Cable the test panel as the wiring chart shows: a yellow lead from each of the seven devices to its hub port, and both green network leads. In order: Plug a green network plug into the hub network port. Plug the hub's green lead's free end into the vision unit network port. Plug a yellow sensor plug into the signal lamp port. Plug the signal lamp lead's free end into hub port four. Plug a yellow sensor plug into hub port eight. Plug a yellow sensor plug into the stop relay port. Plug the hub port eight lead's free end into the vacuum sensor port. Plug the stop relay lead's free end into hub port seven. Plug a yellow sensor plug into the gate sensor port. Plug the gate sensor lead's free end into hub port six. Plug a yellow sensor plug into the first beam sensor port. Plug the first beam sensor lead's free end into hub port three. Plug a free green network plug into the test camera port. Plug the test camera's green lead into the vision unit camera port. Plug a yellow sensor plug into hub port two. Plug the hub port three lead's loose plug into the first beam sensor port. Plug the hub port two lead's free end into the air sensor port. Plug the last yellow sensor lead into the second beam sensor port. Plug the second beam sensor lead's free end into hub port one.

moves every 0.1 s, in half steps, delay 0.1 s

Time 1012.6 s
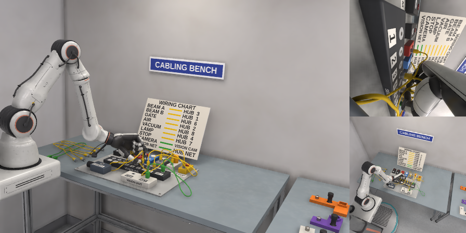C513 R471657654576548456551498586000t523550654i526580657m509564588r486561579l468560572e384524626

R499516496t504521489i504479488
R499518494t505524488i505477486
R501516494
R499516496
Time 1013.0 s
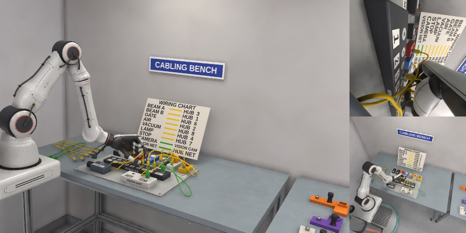C513 R471658654576548456551498586000t522551654i527580657m509564589r486561579l468560572e385525627

hold
hold
hold
hold
R501514494
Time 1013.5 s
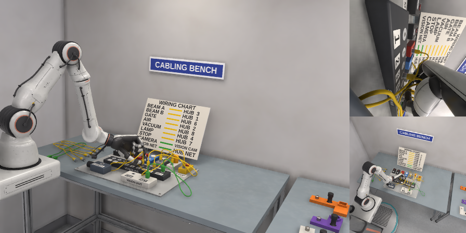C513 R471658654576549457551498586000t521551654i526580657m509564589r486561579l468560572e385526627

hold
R503514492
hold
R503514492
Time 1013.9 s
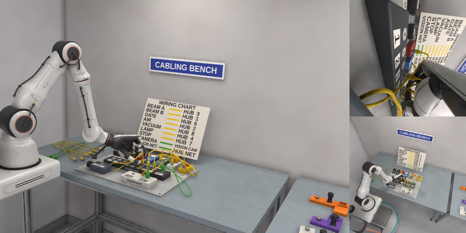C513 R471658654576549457551498586000t521551654i526580657m509564589r486561579l468560572e385526627

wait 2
R503514492
R503516490
hold
R505516491
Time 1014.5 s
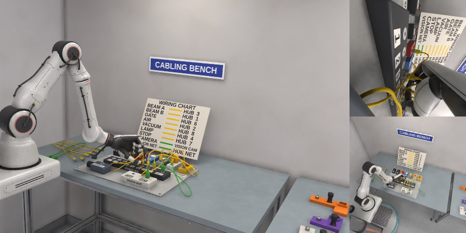C513 R471658654576549457550498586000t521551654i526580657m509564589r486561579l468560572e385526627

hold
hold
Rt506523489i505478487
R503514490t505516492i503485491m500499504r500499502l501498503
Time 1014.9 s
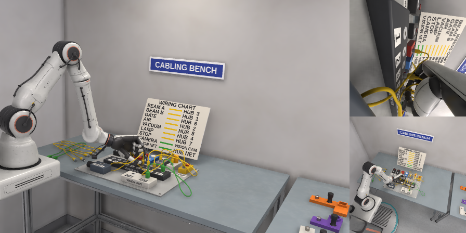C513 R472658653576549457550498586000t521551654i526580656m509564589r486561579l468560572e385526627

Rt504502498i501500497m500497510r500496508l501498504
Rt503492502i499510500m500498509r500497509l502496509
R503512492t503490502i498512501m499499512r500498507l501498509
Rt502489503i498512502m499500510
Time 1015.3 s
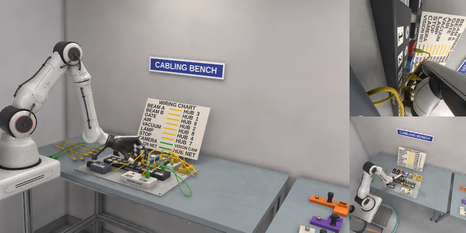C513 R472660653575549456551498586005t524548654i526585655m509562598r486558587l470556579e386526627

Rt501492501i498507501r500500503l500500503
Ri499504500m500501502r500500503l501500502
Ri500501500r500500503
R498498498t501498500m500500499r500500503
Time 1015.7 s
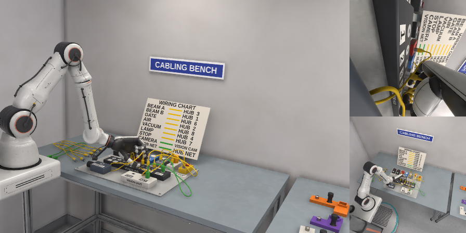C513 R472660652576548456551499586018t524539655i524595657m509562607r486558591l470556584e386527627

R498496498t501499500i500498500
R498496498t501500500
R498494500t501501500i500497499
R496494501t501502500
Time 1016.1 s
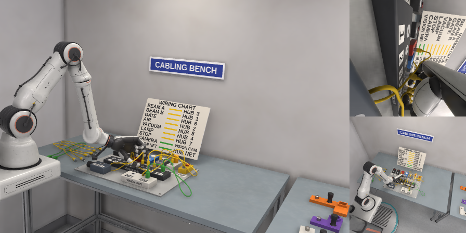C513 R472659652576548456551499586018t525539654i524594657m509562606r486558594l470556584e386526627

R492492503
R485486506t499502500i500498500
R478478509i500498500
R476462511i500498500
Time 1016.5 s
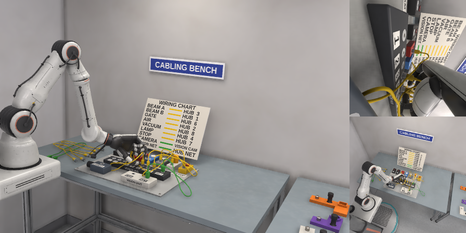C513 R470657654576548456551498586015t525541654i524592656m509561606r486558594l470556584e384525626

R478444513i500498500
R482430510i500499500
R487424506
R492436503
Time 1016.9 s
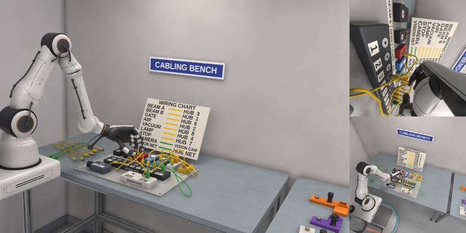C513 R465644656576548456551498586013t524542654i524591657m509561606r486558594l470556584e375518621

R494458501
R498478500
hold
hold
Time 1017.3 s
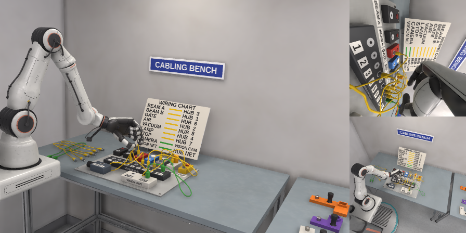C513 R464637657576548456551498586014t524542654i524591657m509561606r486558594l470556584e368513613

hold
R499492508505496497500t500497500i500503500
R495484518507490493500t499492500i499509500
R491472533512484488500t497487508i497512507
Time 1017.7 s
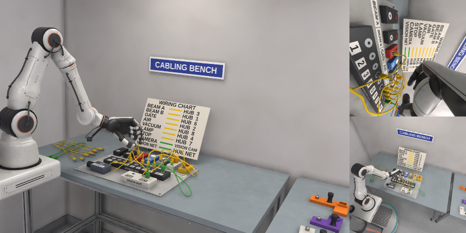C513 R464636658577548459549496587016t524540654i524593657m509562606r486558594l470556584e368513613

R489464547516476484500t495486515i497516517
R483458558521470483500t499489518i498512517
R478456566525464481500i500506510
R472458569527460482500t501496506
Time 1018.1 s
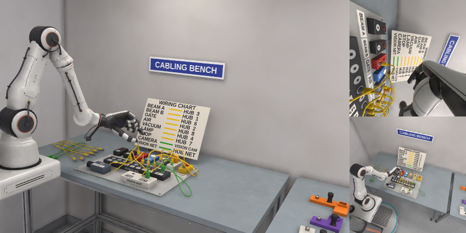C513 R462627671589542480531479593042t521523672i521612675m508562606r486558594l470556585e367512612

R465462570527458482500t500496502i500500501
R455468570526456486500t500499500
R449476571526452488500t500502499
R441486568526448490500t500501500
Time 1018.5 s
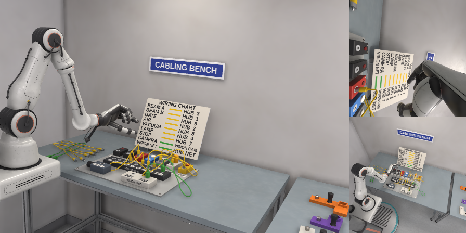C513 R453619688593532516498460591045t522521675i521612676m508562606r486558594l470556585e369513613

R436494565525444494500t500499501
R428498560521444495500
R425500556519442497500
R418502549516442498500
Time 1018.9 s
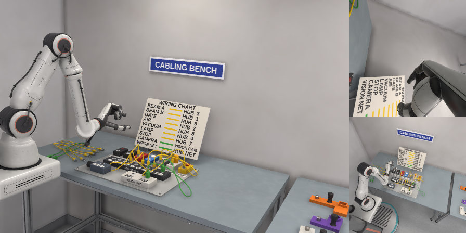C513 R438617705580522556462447575045t522521676i521612676m508562606r486558594l470556585e378518618

R419504541512442502500
R416504534510440503500
R415502528506440503500
R416500520502442502500
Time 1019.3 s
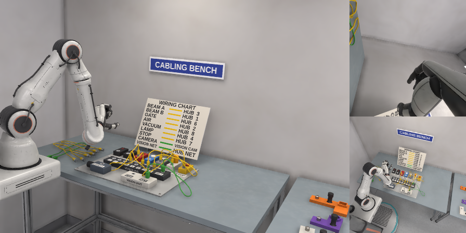C513 R418618715549517586436441548045t522521676i521612676m508562606r486558594l470556585e386524622

R417500514498442502500
R418500508493442503500
R419500502490442502500
R420500496486442502500
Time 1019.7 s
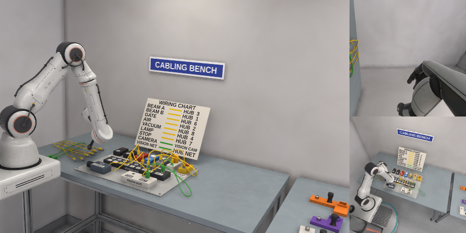C513 R398618719510520598422441520045t522521676i521612676m508562606r486558594l470556585e389526623

R420500492484442502500
R425498485480442499500
R430498480476442497500
R437498477473446494500
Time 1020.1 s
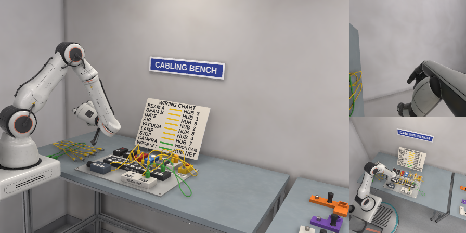C513 R379619716470533590419442494045t522521676i521612676m508562606r486558594l470556585e388526625

R443498473471448492500
R450498470469450489500
R454500467468452487500
R463500464464454483500
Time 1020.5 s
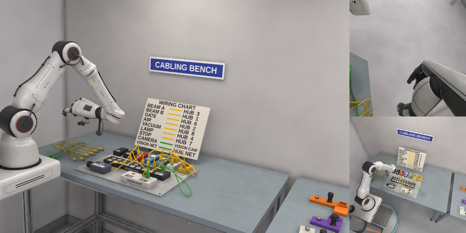C513 R366620709443553563421444476045t522521676i521612676m508562606r486558594l470556585e384526627

R469502463464456481500
R477508464465458477500
R483514465463460474500
R489520466464464472500
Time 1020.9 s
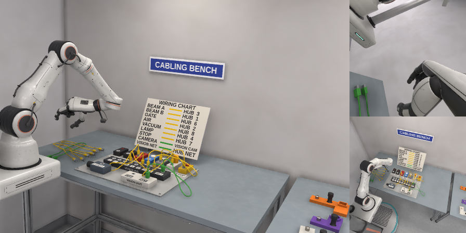C513 R359623700439575526422449465045t522521676i521612676m508562606r486558594l470556585e379526632

R495526467464466468500
R501534468465466466500
R506540471467470463500
R512544475468472459500
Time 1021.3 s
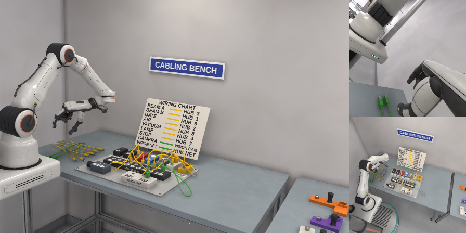C513 R360631691457590489420457458045t522521676i521612676m508562606r486558594l470556585e374529639

R513546478470474459500
R515550482475476462500
R514554486481480465500
R510554489487488476500
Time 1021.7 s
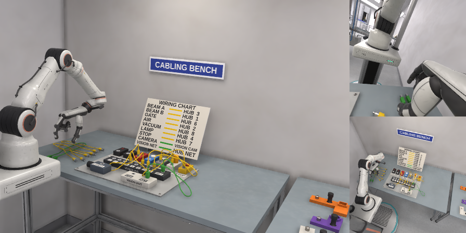C513 R365642686488593464418470451045t522521676i521612676m508562606r486558594l470556585e369535648

R505554493492494485500
R505550497
R502544498
R501532496
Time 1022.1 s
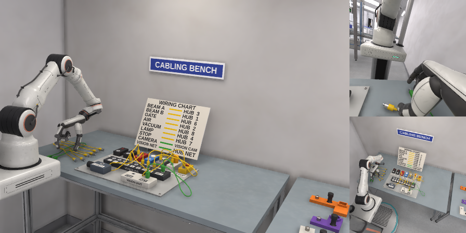C513 R366654685499591458418475449045t522521676i521612676m508562606r486558594l470556585e367542654

R501520496
hold
R500500498
hold
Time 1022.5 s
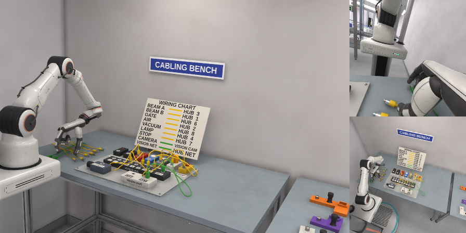C513 R366658684499591458418475449045t522521676i521612676m508562606r486558594l470556585e368544655

hold
R498506498
R498514498
R498518498
R500516498
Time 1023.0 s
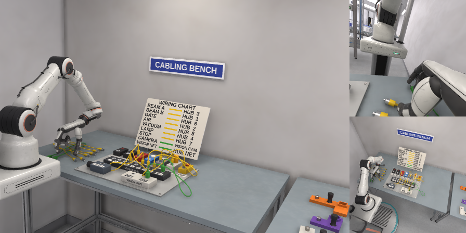C513 R366660685499591459418476449045t522521676i521612676m508562606r486558594l470556585e368545656

R500514498
R500512498
R495508493
R492506487t498500500
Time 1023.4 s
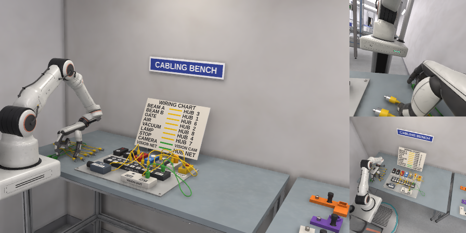C513 R366663685499591459418476449045t522521676i521612676m508562606r486558594l470556585e368547657

R488506482
R487504478t497500499
R486504474t496500499
R486502472t496501499
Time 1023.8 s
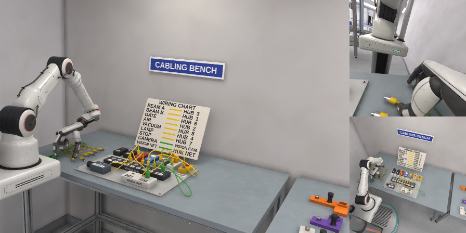C513 R364663682500592460417477449045t522520675i521612676m508562606r486558594l470556585e367544656

R486500472t497502499
R484500471t498503499
R477500474t499504499
R473500478t500503499
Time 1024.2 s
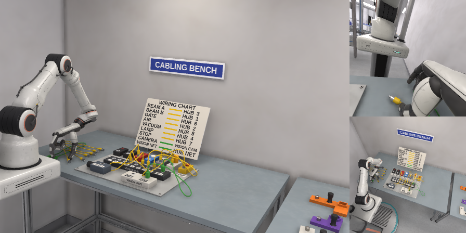C513 R361663677499591459417477449043t518522674i521612676m508562606r486558594l470556585e366541654

R470498481t501503499
R470498483
R472494484t503497502
R476488484t502495502
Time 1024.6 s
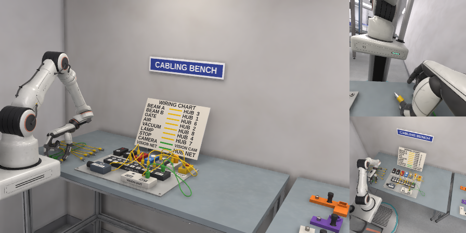C513 R355664674499591459418476449040t519526673i521612676m508562606r486558594l470556585e363539653

R487470490t502496502
R499456496t501498501
R504456501
R504466501
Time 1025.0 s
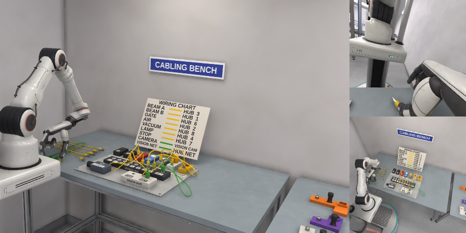C513 R352658672499591459418476449045t521521675i521612676m508562606r486558594l470556585e360534649

R504482499
hold
hold
R500498498
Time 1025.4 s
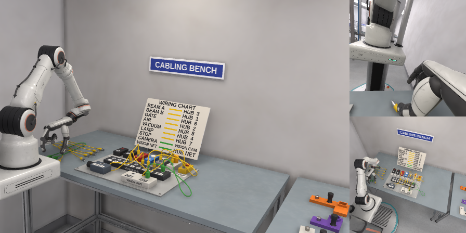C513 R352654672499591459418476449045t522520675i521612676m508562606r486558594l470556585e360532647

hold
hold
hold
R502498502498506498500
R505496509497514495500
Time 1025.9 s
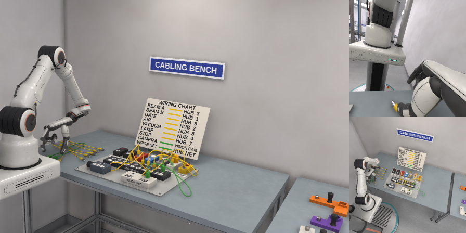C513 R352654672499591459418476449045t522520675i521612676m508562606r486558594l470556585e360533648

R510492518495524493500
R515490524496534489500
R517488533494544485500
R518486539490552484500
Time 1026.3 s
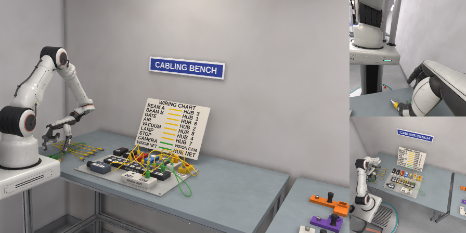C513 R354652676496590456409479465045t522520675i521612676m508562606r486558594l470556585e364533648

R520484541490556484500
R520486541490556482500
R517492535492550483500
R514500530494544485500
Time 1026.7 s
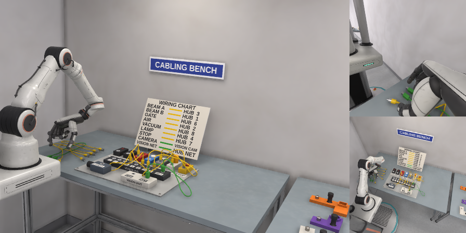C513 R358649685489587452401490506045t522520675i521612676m508562606r486558594l470556585e369533645

R511512520496534489500
R507524509497524493500
R502532498501514496500
R497532493
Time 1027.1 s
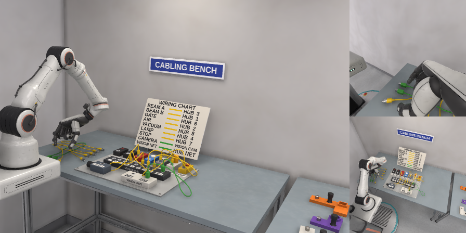C513 R360652690482585451405499532045t522520675i521612676m508562606r486558594l470556585e372533644

R497526492502500498500
R499518494
hold
hold
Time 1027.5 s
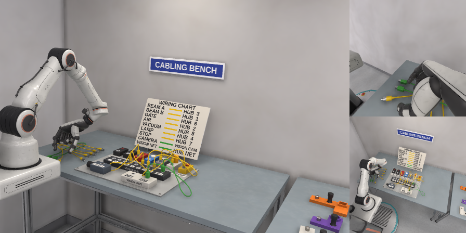C513 R359658689482585451406500534045t522520675i521612676m508562606r486558594l470556585e373534645

hold
R498506490
R494516483500498500500
R493524477
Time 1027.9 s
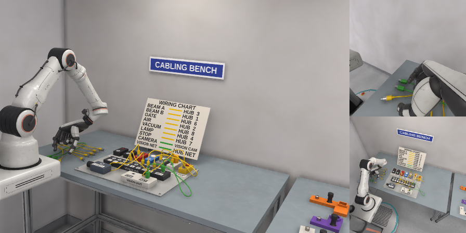C513 R359659689482586452406500534045t522520675i521612676m508562606r486558594l470556585e373534645

R493528477502496500500
R494528483
R493522493
R484514502
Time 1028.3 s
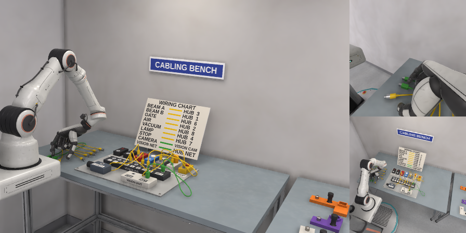C513 R358665685483586452405500532045t522520675i521612676m508562606r486558594l470556585e373536646

R477504505t498500500
R471502506t497502500
R471502506
R475502504
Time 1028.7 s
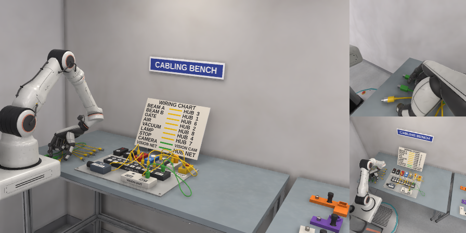C513 R354666686484586451405500532047t523518676i521612676m508562606r486558594l470556585e371536648

R483502504t498504499
R490502501t498505499
Rt498506498
R498502498t497506498
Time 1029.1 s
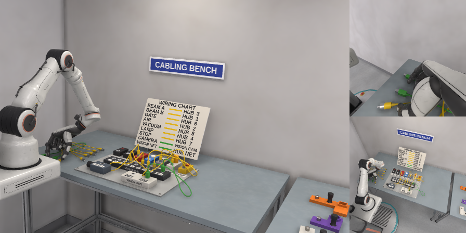C513 R350666687484586451405501532045t523520675i522611676m508562606r486558594l470556585e369536648

Rt497506498i500503500
Rt496506499
Rt498500499i499498493
R501494496t500501494i501491483
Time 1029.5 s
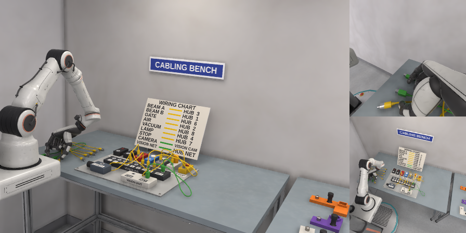C513 R350667688484586452405500532039t521526673i522612676m508562606r486558594l470556585e369536648

R501488496t501505484i502488482
R503482496t502506483i502490488
R505480497t502509488i502490496
R505486497t502509496i501494500
